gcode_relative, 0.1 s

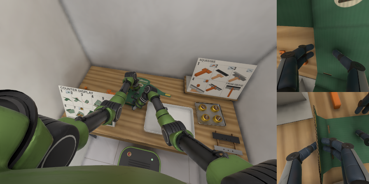R 500 144 48, 12 52 -85, 99 -14 5, 7, tips 0 -18 143, 12 5 141, -12 7 142. L 635 191 31, 12 32 -94, -22 -91 -34, 49, tips 0 35 145, 12 -32 147, -12 -32 147. Base. Head 12 58. Camera 100 15 922, 52 11 -85, 21 -98 0

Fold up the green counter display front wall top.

T1 G91 G1 X6.9 Y-0.8 Z3.5 A1.8 B-1.3 C-1.1 S27.3
T1 M100 (thumb) 0.0 -9.4 1.0
T1 M100 (index) 0.0 11.4 2.2
T1 M100 (middle) 0.0 9.4 1.0
T2 G91 G1 X0.0 Y0.0 Z0.0 A0.0 B0.0 C0.0 S56.8
T2 M100 (thumb) 0.0 -1.2 -0.1
